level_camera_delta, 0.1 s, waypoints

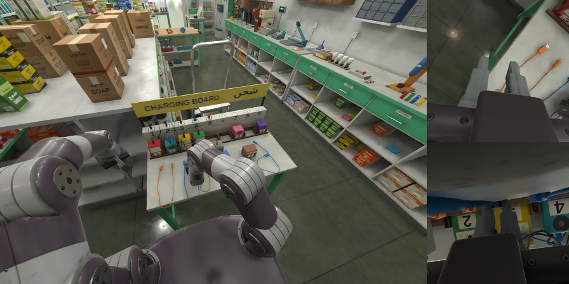R -136 758 523, -24 49 84, -96 0 -28, 12. L -412 543 353, -23 95 23, 72 0 69, 26. Base. Camera 776, 0 74 67, 100 0 0

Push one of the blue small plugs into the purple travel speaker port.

R503494495499500499488 L501500500500501500500 B500500500
